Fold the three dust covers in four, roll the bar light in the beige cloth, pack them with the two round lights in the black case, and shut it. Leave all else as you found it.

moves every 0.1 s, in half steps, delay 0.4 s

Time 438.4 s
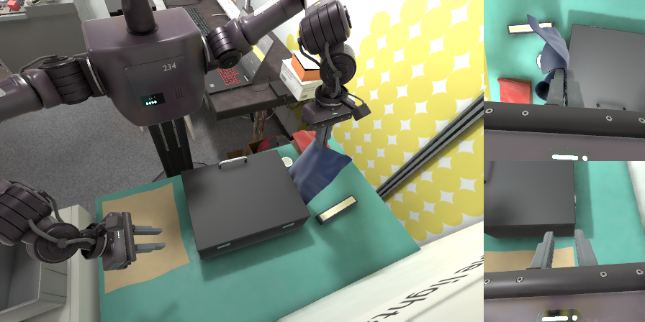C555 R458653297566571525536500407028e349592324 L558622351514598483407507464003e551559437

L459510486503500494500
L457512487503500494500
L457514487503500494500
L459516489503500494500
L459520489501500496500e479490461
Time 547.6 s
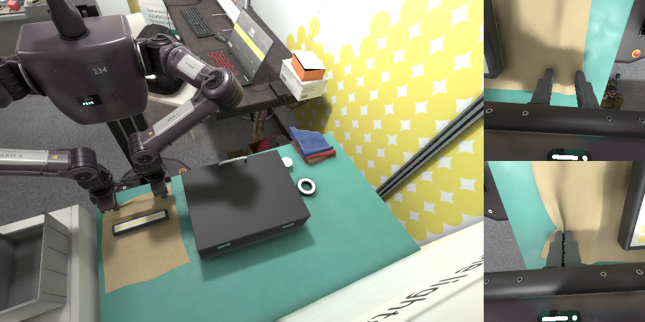C555 R395713343496600498537500407001e339606322 L435713360500600500464500593026e493604383

hold
L501506498500498500496
hold
L501504498500500500497
hold
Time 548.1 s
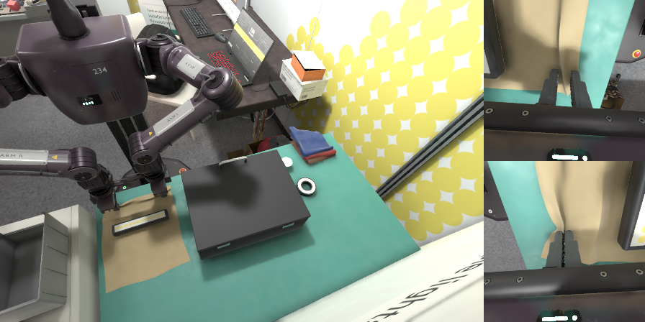C555 R395713343496600498537500407001e339606322 L435713360500600500464500593016e493604383

L503506499498500499497
hold
L502504501500500500505
hold
hold
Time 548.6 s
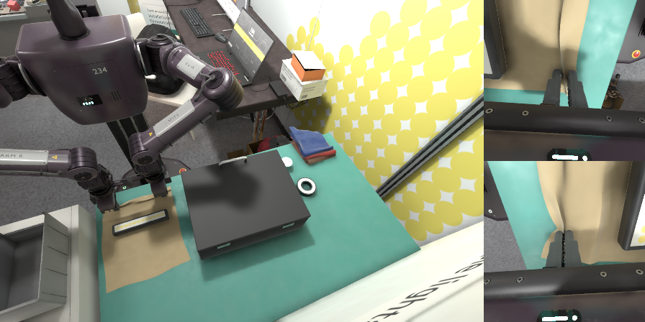C555 R395713343496600498537500407001e339606322 L436713359500600500464500593004e493604383

hold
hold
L501506503
L501506503500500500497
hold
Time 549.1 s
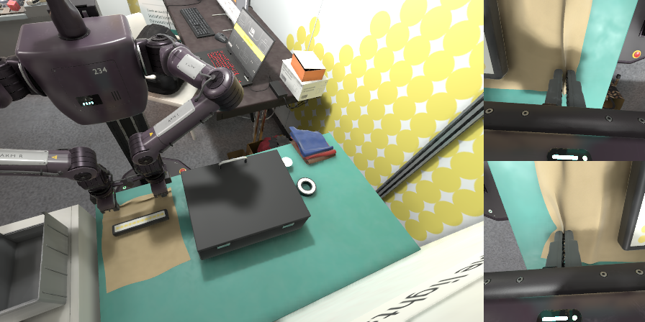C555 R395713343496600498537500407001e339606322 L436713359500600500464500593008e493604383

L502504501
hold
hold
L500506500
hold
hold
L502504501
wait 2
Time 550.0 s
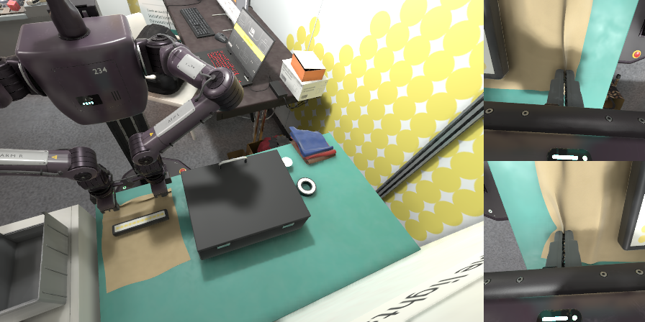C555 R395713343496600498537500407001e339606322 L436713359500600500464499593002e493604383

hold
L500506500
hold
L500504500
hold
hold
hold
L502506501
hold
hold
L500504500
hold
hold
L502506501
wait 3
L501504503
hold
hold
L500506500
hold
hold
L501504503
hold
hold
L502506501
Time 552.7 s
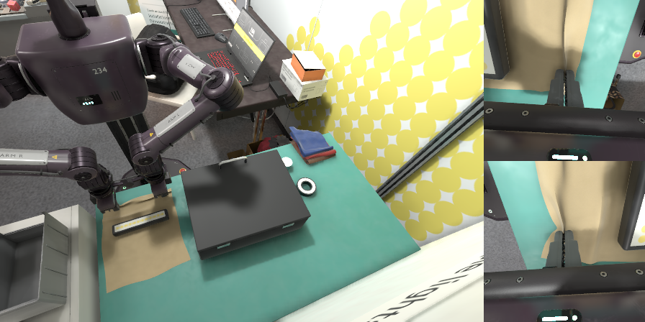C555 R395713343496600498537500407001e339606322 L436713359500600500464500593002e493604383

hold
hold
hold
hold
hold
hold
L501504503
hold
hold
L502506501
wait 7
L502504501
hold
L500506500
hold
hold
L502504501
hold
hold
R499496502 L500500500
R499490502 L500492500499500497500
R500482500499502502500 L501484498
R500478500 L501478498
R501476498502500501500 L501478496
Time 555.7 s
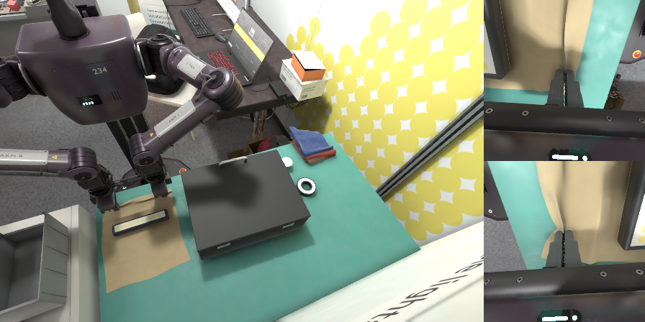C555 R395713343496600498537500407001e339606322 L436713358499600500464499593002e493604383

R501476496504500501500 L502478494502500501500
R503478493504500501500 L503480493504500501500
R504478491504500501500 L504482491504500501500
R504478489504500501500 L505482487504500501500
R505480487 L506482485504500501500
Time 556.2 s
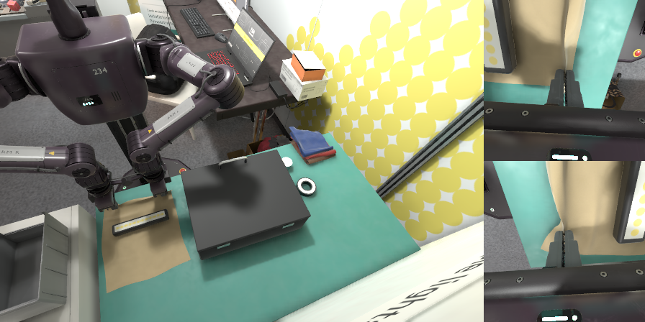C555 R395709342495600499536501407001e339604322 L436709357501600500464500593002e493602384

R504486489502500501500 L504486489
R503490493 L503492493502500501500
R501494496 L501496496
hold
hold
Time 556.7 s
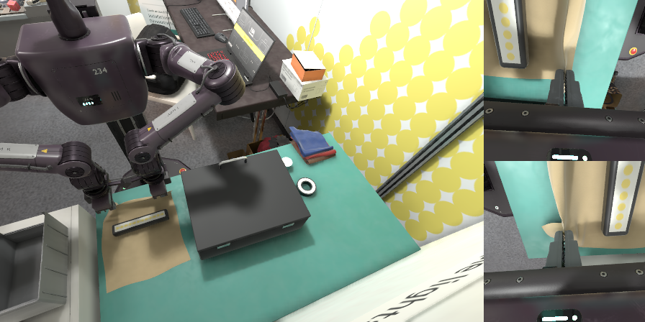C555 R397703339493600502536504407001e338601322 L438704354499600504464496593002e494599385

R499494497502500501500 L499496497
R502490490 L501492492502500501500
R507486483502500501500 L505488487
R507482481504500501500 L507484483504500501500
R508482480504500501500 L507484481
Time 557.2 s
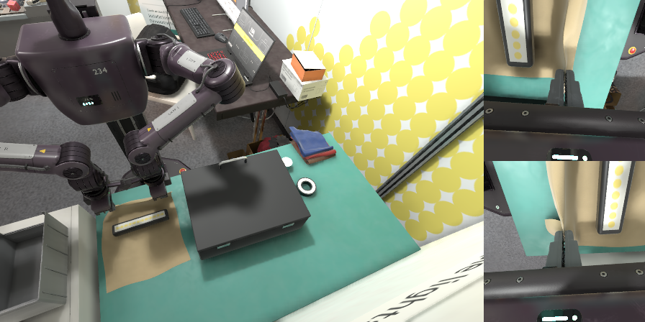C555 R397702338493600503536505407001e337600322 L438703353499600504464495593002e494599385

R508486480504500501500 L507488481504500501500
R508490480e512490503 L505492481504500501500e490492492
R509494478502498501500 L505494481504500501500
R509496478504500501500 L507496483504500501500
R509500478504500501500 L508500484504498501500
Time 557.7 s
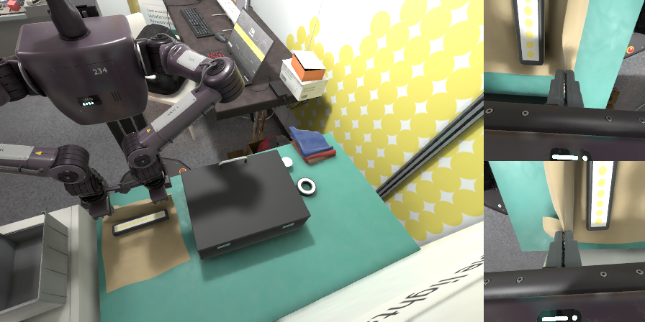C555 R399698333492600506536508407001e338598323 L440700348498600507464493593002e493597385

R509504478504500501500 L507502481504498501500
R509506478506500502500 L507504481504500501500
R507508477506500502500 L507506483504500501500
R507510477504500501500 L507506483504500501500
R508510480504500501500 L507506483504500501500
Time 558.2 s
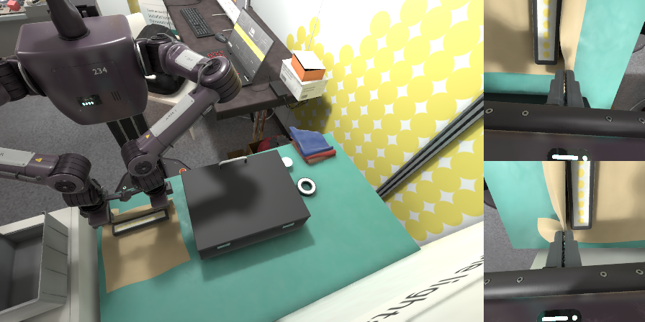C555 R402696326491599509536512407001e341597323 L442699343496599511463488592002e491596383

R507510481504500501500 L507508483504500501500
R507512481 L506510485504500501500
R507516481502500501500 L506510485504500501500
R507518483504500501500 L506510485504500501500
R506518485504500501500 L505512487
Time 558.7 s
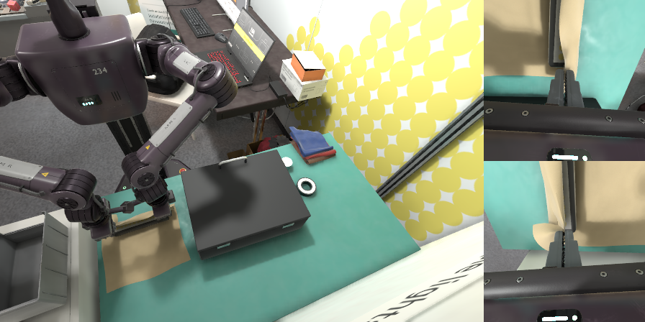C555 R404699319489598514536517408001e346600323 L444701337494599515464484592002e488598380

R503516488 L504510491502500501500
R502512494 L502506494
R501504498500500500500 L501502498
hold
hold
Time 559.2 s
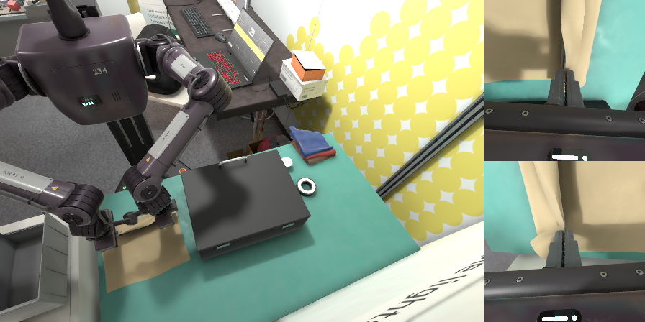C555 R406704314487598517535521409001e351603323 L446704332493598519464480591002e485601377

hold
R499500502500500500511 L499498502500500500510
hold
hold
hold
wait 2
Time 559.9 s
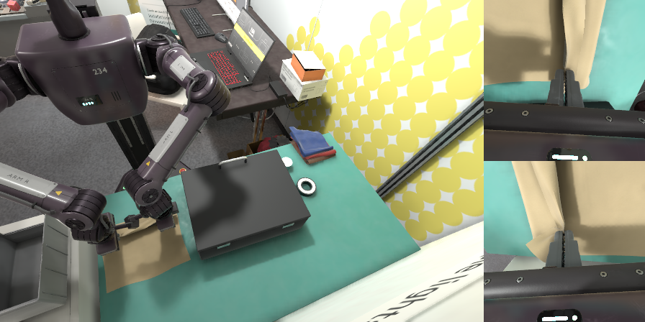C555 R407706313487598518536521409001e353604323 L446705331492598519464479591002e484602376

hold
hold
hold
R501498498500500500503 L501500498500500500503
R502498494501500498508 L502500494500502500509
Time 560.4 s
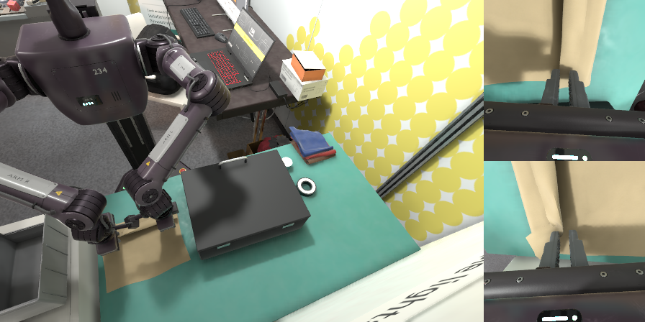C555 R407706313487598518536521409012e353604323 L446705331492598519464479591012e484602376

R504500491 L504500491
R503502488498500499511 L505502487500500500511
R505504487496500499500 L508504486498500499500
R506506485494500498500 L508506484494500498500
R505506483494500498500 L507506481494500498500
R505504483494500498500 L507506481494500498500
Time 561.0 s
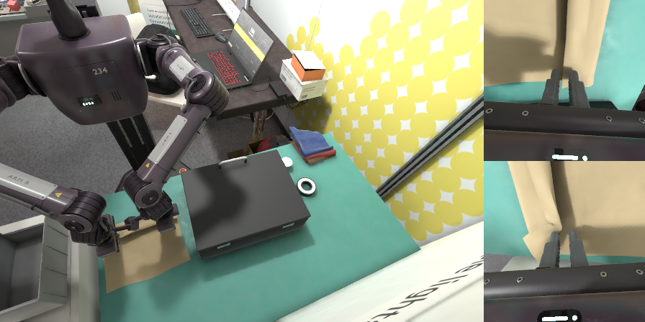C555 R407706311488598518536521409012e353605323 L447705330493598519465479591012e483602376

R507502481494500498500 L509504478493500497500
R508500480493500497505 L509504476493500497505
R509498476491500496500 L508500473493500497500
R511496472491500496509e516496504 L510496469491500496509e484498492
R512492470491500496500 L512492464491500496500e482496491
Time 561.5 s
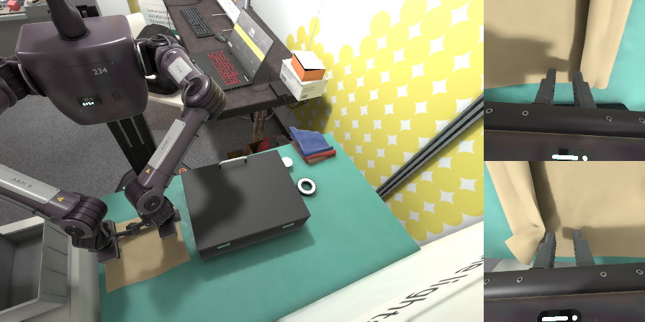C555 R409707306489598514536517408023e355606324 L449707324494599516464483592023e481603374

R513488466491500496504 L514488458491500496500e482498491
R512490464491500496500 L512490458491500496500
R514494465493500497500 L512496459491500496500
R514506465494500498500 L513506462493500497500
R513514466494500498500 L512512464494500498503
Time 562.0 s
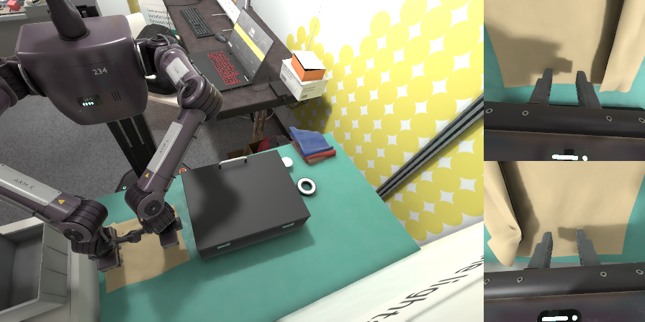C555 R412707299492600506536508407032e357605324 L453707316497600508464491593032e478603373

R509514471494500498500 L509514471
R507510481 L505512481498500499500
R503506493 L503506493
L501500503498500499503
hold
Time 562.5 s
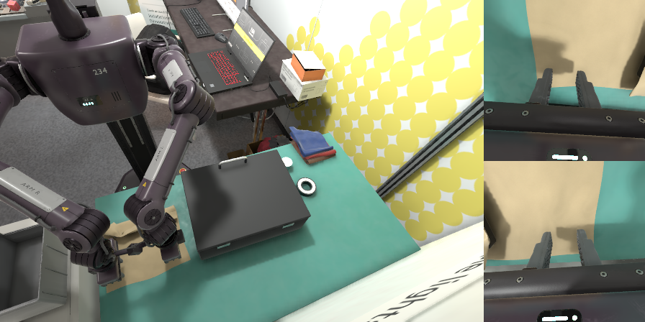C555 R416708288495600500537502407034e362607326 L456708304500600501464499593032e473605370

L499498502
hold
hold
hold
hold
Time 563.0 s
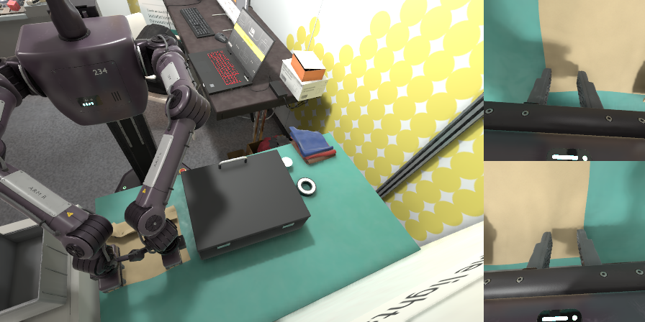C555 R418709285495600499537500407034e364609326 L457709301500600500464500593035e471607369

hold
hold
L500498506
hold
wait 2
R497504503 L501504503500500500497
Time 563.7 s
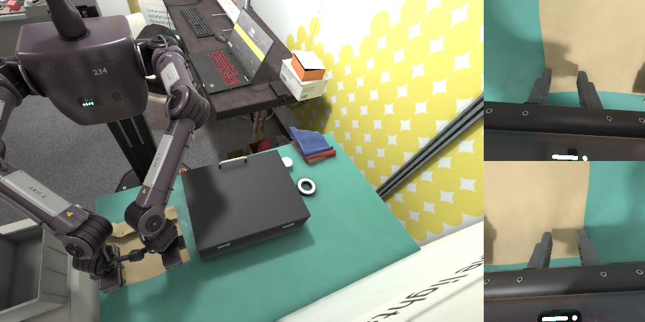C555 R418709285495600498536500407034e364609326 L457710301500600500464500593035e471607368

R496510500500500500497 L501510503
R496514500 L501512503
R497512503498500499500 L501510503
R497506503 L501506503
hold
hold
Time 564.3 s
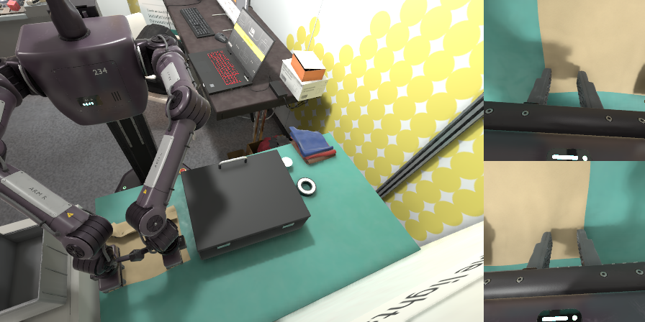C555 R417711285495600498536500407034e365610326 L457711301500600500464500593035e471608368

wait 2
R499500504 L499500504
R497504503 L499504504500498500500
R497506503 L499506504
R497506501 L499506502
R499506502 L499506504500500500497
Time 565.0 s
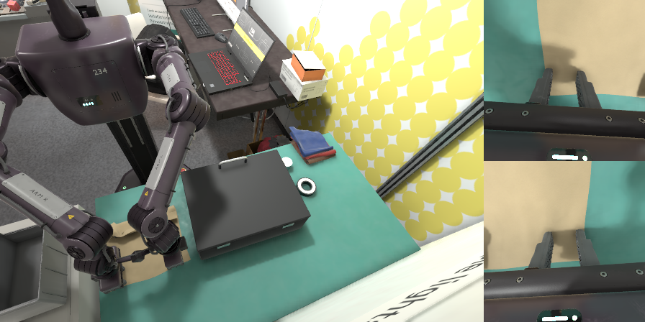C555 R417712285496600498536500407031e364611326 L458713301500600500464500593032e471609368

R499508502 L499508504
hold
L499508502500500500509
R499508502500500500495 L499506502500500500497
hold
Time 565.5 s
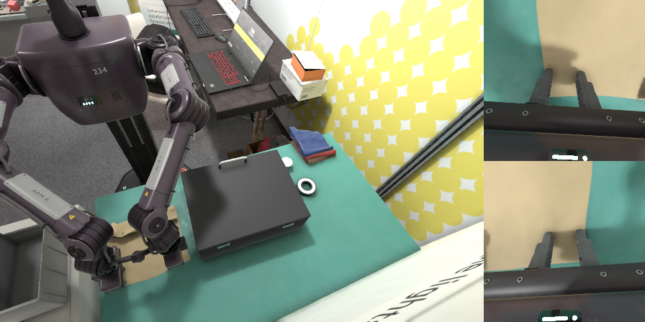C555 R417713285496600498536499407031e365612326 L458713301500600500463500593032e470610368

hold
R499506504
R497506503
hold
R497506503499500502495 L500506504500502500495
L500504506
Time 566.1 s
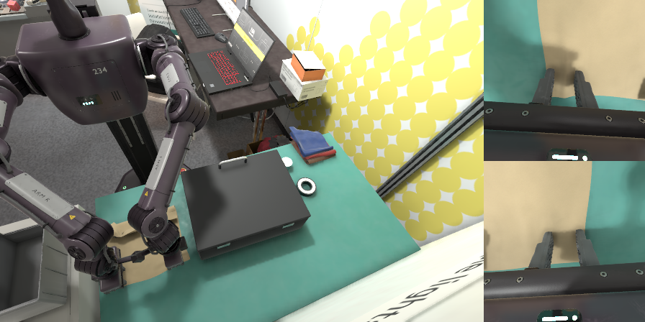C555 R417713285496600498536500407026e365612327 L458713301500600500463500593027e470610368

hold
L499506504
R496506505500502500496 L499506504500500500495
L498506506
hold
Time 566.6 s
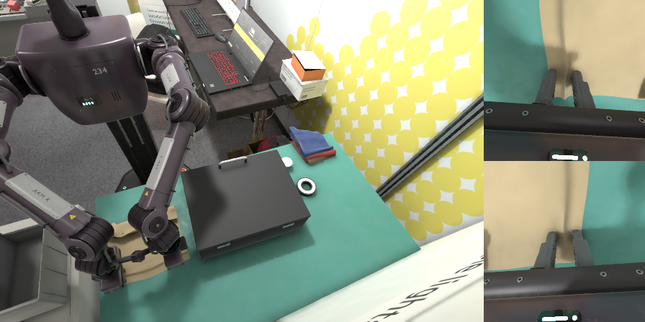C555 R417713285495600498536500407022e365612327 L458713301500600500464500593022e471610368

hold
R496508505500500500495 L500508506502500501496
hold
R496508505 L500506506
hold
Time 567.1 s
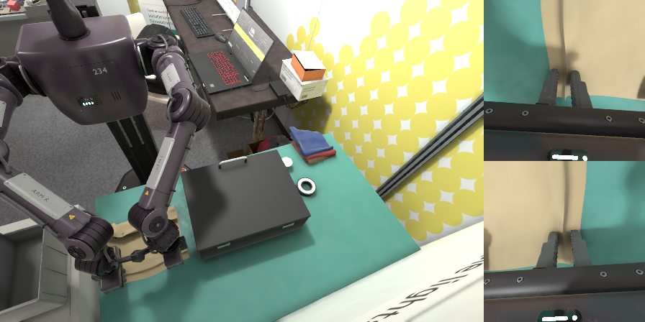C555 R417713285496600498536499407018e365612326 L457713301500600499464501593017e471610368

R496508505501498503497 L500508506500500500496
R495508507501498503506
hold
hold
R497508507500500500504 L500506506502500501497
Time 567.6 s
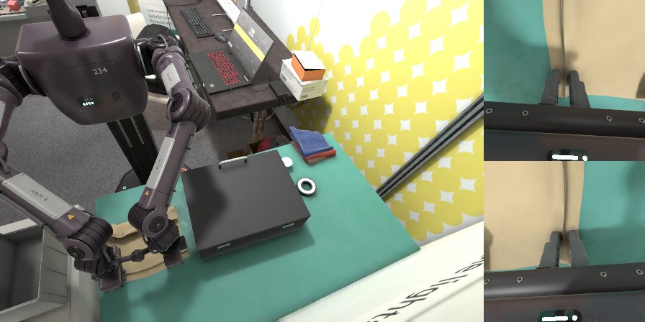C555 R417713285496600498536499407013e364611326 L457713301500600500464500593013e471610368

hold
L500508504500498500504
R496506505
R496508505502500501490 L500508506500500500495
R496508505
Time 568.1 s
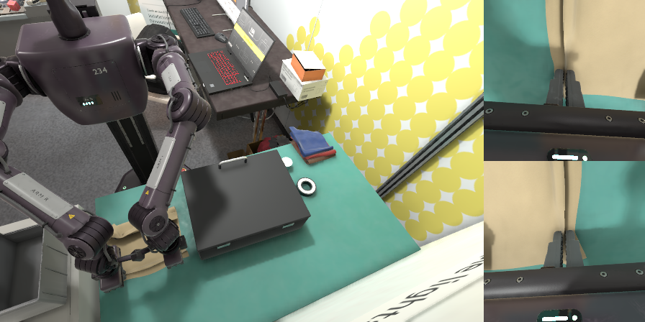C555 R417713286496600497536499407004e364611326 L457713302500600500464500593003e471610369

hold
L500508506
hold
hold
R495508507
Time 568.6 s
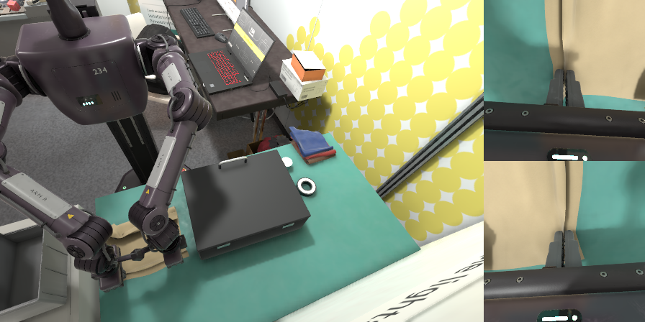C555 R417713286496600498536499407002e363611326 L457713302500600499463501593002e472610369

L500508506
hold
hold
hold
hold
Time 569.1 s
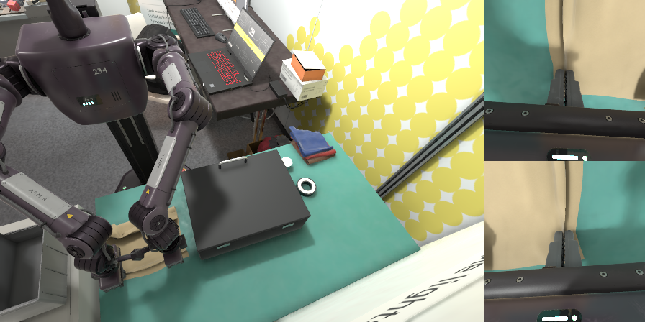C555 R417713286496600498536499407002e363611326 L457713302500600499463501593002e472610369

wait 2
R496500509501500503500 L498500510
R495490513 L497492512503502499500
R494476515 L497478514
R492464516499500502500 L493464517502500501500
R491462522 L495460519500500500500
R491462522498500499500 L494464521498500499500
R492466520 L494464521498500499500
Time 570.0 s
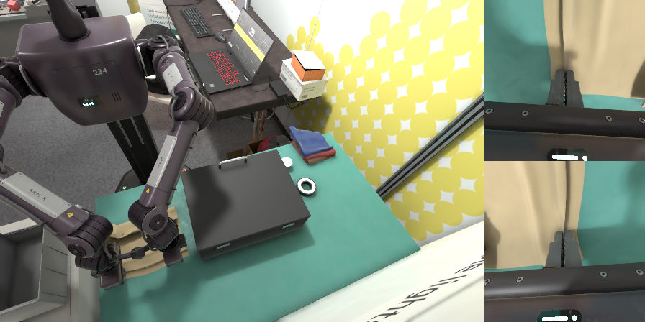C555 R416711288495600498536500407002e362609325 L457712304500600500464500593002e473608370

R489468522498500499500 L491466522498500499500
R491468524496500499500 L491468524498500499500
R491468524 L491468524496500499500
R490468526498500499500 L490470526
R489470528498500499500 L489470528498500499500
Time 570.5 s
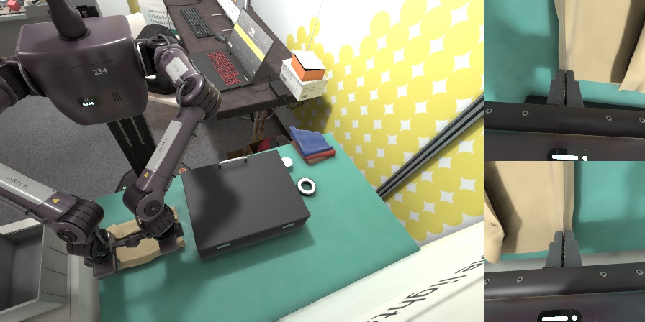C555 R414702292495600497536499407002e356603324 L455702308500600499464501593002e478602373

R489472528496500499500 L488472530498500499500e508478512
R488474530 L488472530498500499500
R488476532498500499500e486480503 L489476532496500499500
R487480534498500499500 L489480532
R487482534496500499500 L487482534498500499500
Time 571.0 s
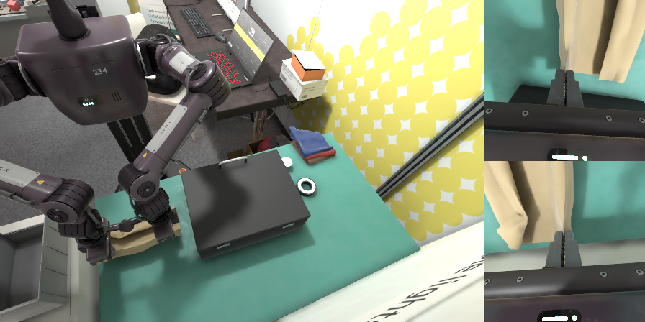C555 R412694299496600494536495407002e349597324 L452694315501600496464504593002e484596378

R486484535 L486484535498500499500
R486486535498500499500 L486486535496500499500
R485490537496500499500e489480506 L485488537
R485494537e494474509 L485494537498500499500
R485496537498500499500e493484506 L485498537496500499500
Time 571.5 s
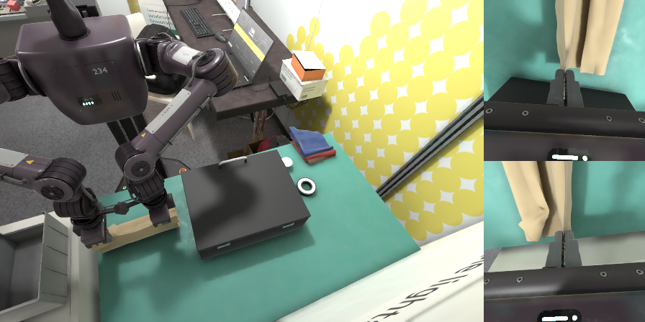C555 R408688308498600491536492407002e342592324 L449688324502600493464507593002e488591383

R485500537496500499500 L485500537496500499500
R483506538 L485504539496500499500
R485508537496500499500 L485508537496500499500
R486510535494500498500 L485510537496500499500
R486512535 L486512535496500499500e500500500
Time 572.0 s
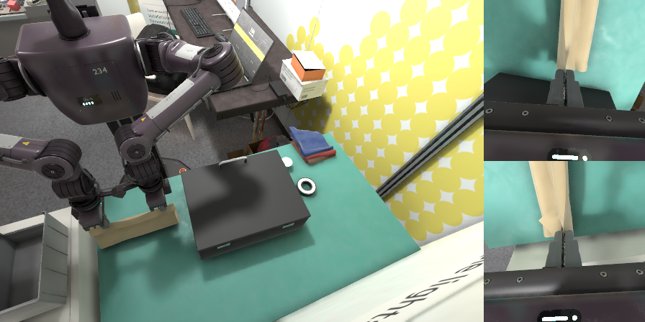C555 R405686318499599488536489407002e338587326 L445686333504599490464511593002e492589387

R487516534496498499500 L489516532496500499500
R488520532496498499500 L488520532496500499500
R488524530496500499500 L488524532496500499500
R489528528494500498500 L489530528494500498500
R491532524 L491532524494500498500
